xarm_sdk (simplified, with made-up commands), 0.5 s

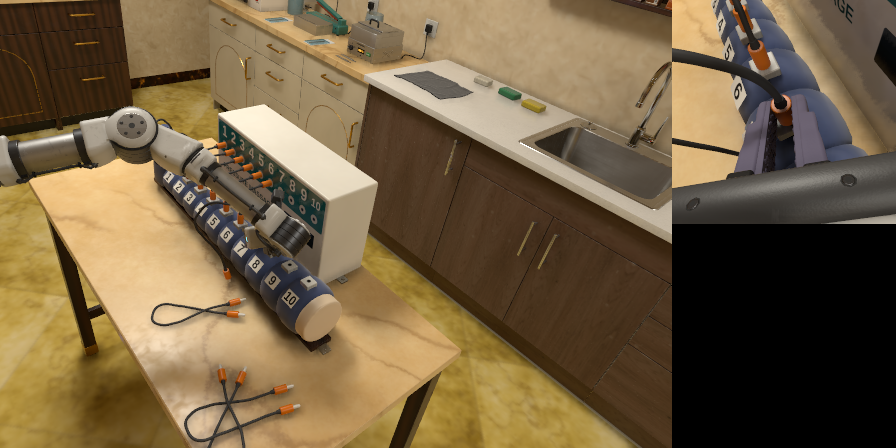R 808 -193 953, 20 81 -56, 97 -24 0, 14. Base. Camera 281 -960 1687, 58 56 -59, 75 -64 13
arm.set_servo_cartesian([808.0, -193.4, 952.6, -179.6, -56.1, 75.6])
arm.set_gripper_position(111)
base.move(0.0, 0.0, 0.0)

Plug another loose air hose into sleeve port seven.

arm.set_servo_cartesian([808.9, -195.2, 954.8, -179.8, -55.9, 75.6])
arm.set_gripper_position(227)
base.move(0.2, 0.0, 0.0)
